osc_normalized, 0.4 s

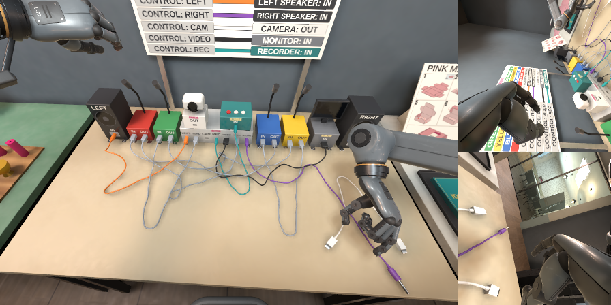R 291 -305 107, -42 42 -81, -87 -44 22, 41, tips 17 9 117, 27 90 125, 6 43 75, -13 40 67. L 591 264 406, 75 -5 -66, -19 94 -28, 11, tips 16 -27 124, 25 -65 125, 6 -44 75, -13 -40 66. Base. Head 0 50. Camera 127 0 601, 64 0 -77, 0 -100 0

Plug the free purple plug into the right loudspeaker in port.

[-0.071, -0.140, -0.006, 0.059, 0.042, 0.435, 0.63, 0.000, 0.064, -0.021, -0.009, -0.101, -0.083, 0.000, 0.000, 0.000, 0.000, 0.000, 0.000, 0.000, 0.000, 0.000, 0.000, 0.000, 0.000, 0.77, 0.000, 0.000, 0.000, 0.000, 0.000, 0.000, 0.000, 0.000, 0.000, 0.000, 0.000, 0.000, 0.000, 0.000, 0.000, 0.000, 0.000]
